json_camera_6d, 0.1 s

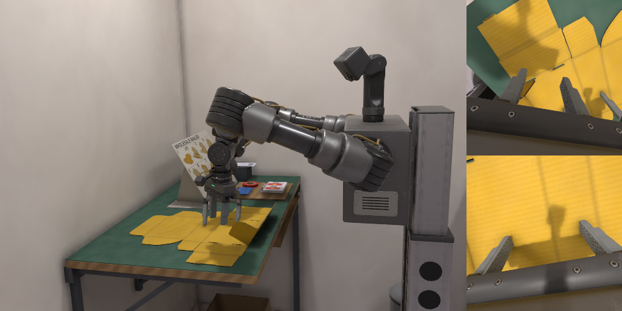R -45 239 1551, -8 98 -19, -96 -2 29, 109. L -46 192 1355, -5 97 22, -55 -21 81, 55. Base. Camera 553, -4 -98 -20
{"right": {"position": [-0.045, 0.239, 1.551], "rotation": [-0.283, -0.199, -0.938, -0.956, -0.018, 0.292], "gripper": 0.109}, "left": {"position": [-0.046, 0.192, 1.355], "rotation": [-0.836, 0.076, -0.544, -0.547, -0.212, 0.810], "gripper": 0.055}, "base": [0.000, 0.000, 0.000]}

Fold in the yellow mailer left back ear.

{"right": {"position": [-0.043, 0.252, 1.553], "rotation": [-0.280, -0.190, -0.941, -0.957, -0.018, 0.288], "gripper": 0.110}, "left": {"position": [-0.071, 0.204, 1.357], "rotation": [-0.914, 0.025, -0.405, -0.400, -0.232, 0.887], "gripper": 0.062}, "base": [0.000, 0.000, 0.000]}
